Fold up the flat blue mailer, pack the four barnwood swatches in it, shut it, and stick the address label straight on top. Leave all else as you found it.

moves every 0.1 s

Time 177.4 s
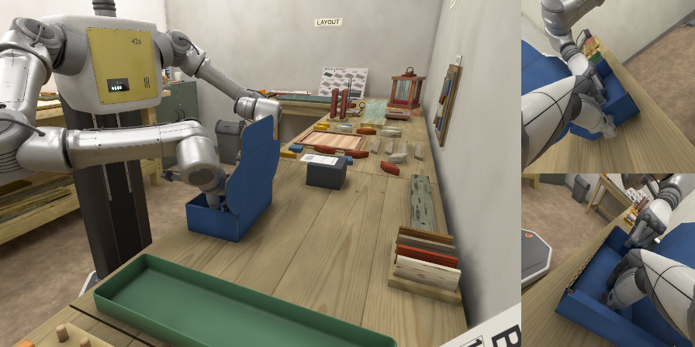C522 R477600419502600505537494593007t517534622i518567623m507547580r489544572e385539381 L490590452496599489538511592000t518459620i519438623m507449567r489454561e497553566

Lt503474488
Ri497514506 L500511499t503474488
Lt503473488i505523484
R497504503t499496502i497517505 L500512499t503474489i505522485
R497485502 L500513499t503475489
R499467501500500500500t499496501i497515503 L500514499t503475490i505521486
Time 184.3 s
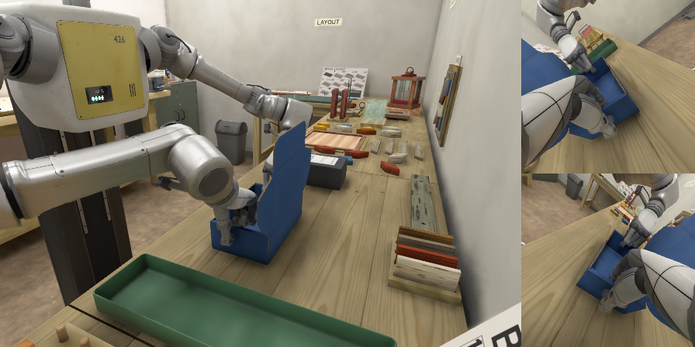C522 R487590385502600505542494591000t518539622i519560623m507548568r488546560e399537322 L509590432498600496542504591000t518459622i520438623m507451567r489454561e498544540

Rt502515494i502489495
Rt502515494
Rt502514494i501490496
Rt502513495i502491497
Rt502513495
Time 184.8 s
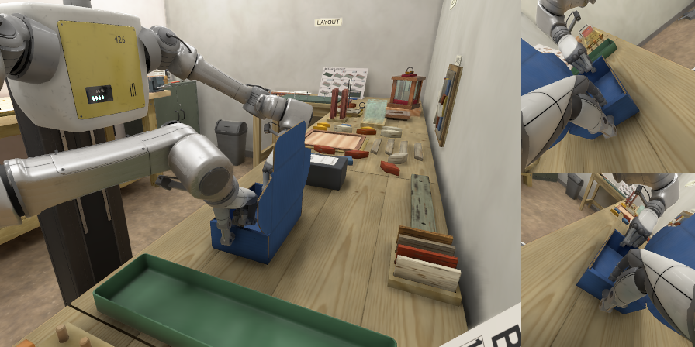C522 R487590386502600505542495591000t518539622i519560623m507548568r488546560e399537322 L509590433498600496542505591000t518459622i520438623m507451567r489454561e498544540

Ri501492497
Rt502512496
Rt502511496i501493497
hold
Rt502510496i501494498 L499500500
R499503500 L499503500
R499504500 L499504500
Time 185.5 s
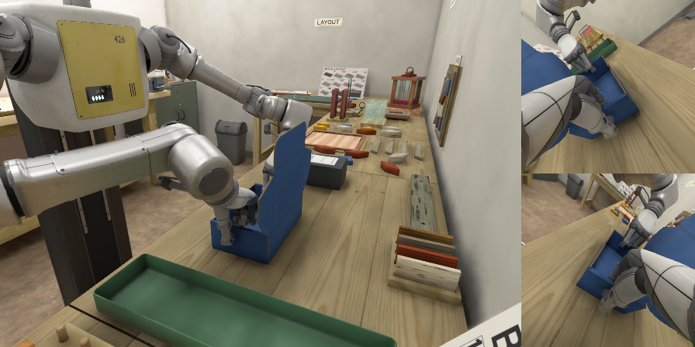C522 R487590385502600505542495591000t518540621i519561623m507548568r488546560e399537322 L509591433498600496542505591000t518459622i520438623m507451567r489454561e497544540

Rt502511496i501493497
Rt502513495i502490496 Lt501488495i501509495
Rt502514495i502489495 Lt502488495i502510495
Rt502515494i502487494 Lt502487495
Rt502516494 Lt501488496i501509497
Rt502516494 Lt499496503i498498506m500500502
